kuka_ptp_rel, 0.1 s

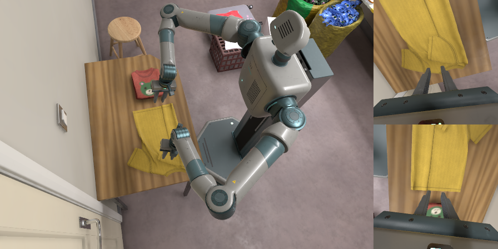R joints 76 44 -94 123 -118 82 -8, 534 -187 115, 21 0 -98, 98 0 21, 34. L joints 88 37 -108 119 -114 73 -18, 554 160 119, 20 0 -98, -95 26 -20, 34. Torso joints 743. Base. Camera 654 552 1387, -17 -39 -90, -97 24 8

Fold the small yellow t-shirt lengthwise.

R: PTP_REL {A1 0.86, A2 -0.93, A3 -0.08, A4 -3.32, A5 2.58, A6 -0.54, A7 -2.51}
L: PTP_REL {A1 0.58, A2 -1.86, A3 -0.11, A4 -4.32, A5 3.35, A6 -0.42, A7 -4.81}
SET_torso({t1 -1.6})
